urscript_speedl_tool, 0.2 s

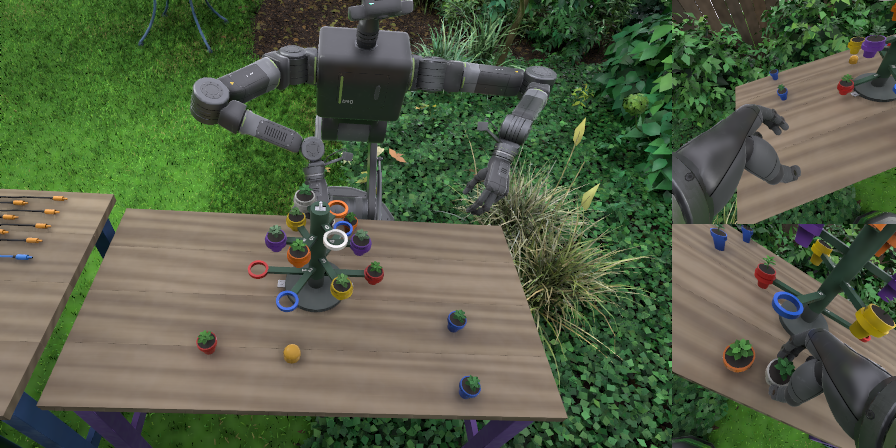R 40 949 864, 21 98 0, 1 0 -100, 43, tips 15 16 125, 24 73 126, 6 75 125, -10 41 65, -21 39 59. L 437 816 847, -42 91 -1, -1 0 100, 61, tips 15 -9 125, 24 -84 126, 6 -84 126, -10 -40 66, -21 -39 60. Base. Camera 998, 5 74 67, 100 -7 0

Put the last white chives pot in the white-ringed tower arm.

speedl(in_tool([0.000, 0.000, 0.000, 0.00, 0.00, 0.00]), a=5) # right
rq_move(186) # right
set_thumb([0.004, 0.058, -0.009]) # right
set_index([-0.005, -0.012, -0.004]) # right
set_middle([0.000, -0.024, -0.005]) # right
set_ring([0.000, 0.000, -0.013]) # right
set_little([0.003, 0.000, -0.011]) # right
speedl(in_tool([0.000, 0.000, 0.000, 0.00, 0.00, 0.00]), a=5) # left
rq_move(94) # left
set_thumb([0.000, 0.000, 0.000]) # left
set_index([0.000, 0.000, 0.000]) # left
set_middle([0.000, 0.000, 0.000]) # left
set_ring([0.000, 0.000, 0.000]) # left
set_little([0.000, 0.000, 0.000]) # left
set_base([0.000, 0.000, 0.00])
